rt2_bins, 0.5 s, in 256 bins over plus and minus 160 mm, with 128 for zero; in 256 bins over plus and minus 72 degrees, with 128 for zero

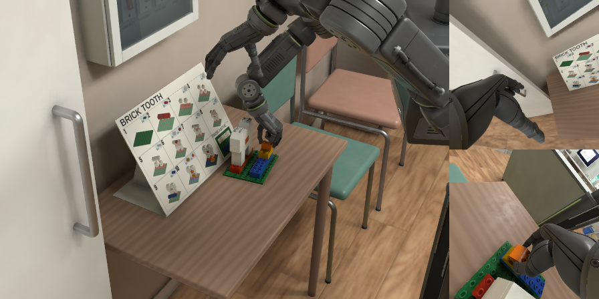R 401 -391 67, 16 -3 -99, -97 16 -17, 17, tips 12 19 104, 12 60 105, 6 37 56, -8 35 50, -18 34 45. L 471 53 519, 0 0 -100, -100 0 0, 81, tips 13 10 103, 18 -89 104, 3 -90 105, -11 -90 102, -24 -88 86. Base. Camera 387 1161 1058, 8 -83 -55, -100 -10 0

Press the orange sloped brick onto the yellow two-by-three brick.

0 130 128 126 128 130 129 248 128 128 128 128 128 128 128 128 128 128 128 128 128 128 128 128 128 128 128 128 128 0 128 128 128 128 128 128 128 128 128 128 128 128 128 128 128 128 128 128
